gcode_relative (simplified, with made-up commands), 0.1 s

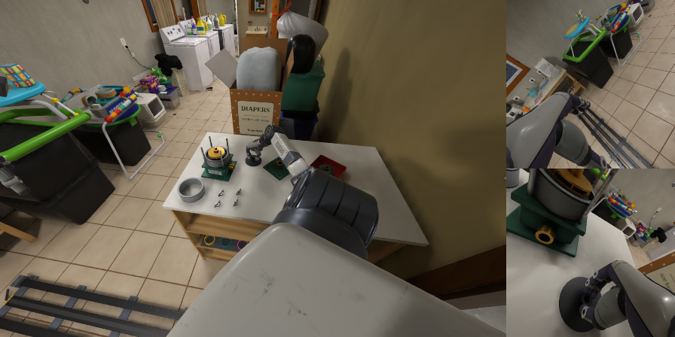R 461 -672 19, 0 0 -100, 100 0 0, 15, tips 15 29 124, 24 60 126, 7 59 125, -10 40 63, -21 39 57. L 625 -5 405, 0 0 -100, -100 0 0, 96, tips 15 12 123, 21 -106 124, 4 -106 125, -13 -107 122, -28 -104 102. Base. Head -58 46. Camera 92 -69 660, 37 -60 -72, -85 -52 0

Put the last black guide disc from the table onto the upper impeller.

T1 G91 G1 X0.4 Y0.3 Z5.0 A0.0 B0.0 C0.0 S0.4
T1 M100 (index) 0.2 -1.0 0.1
T1 M100 (little) -0.3 0.2 -0.9
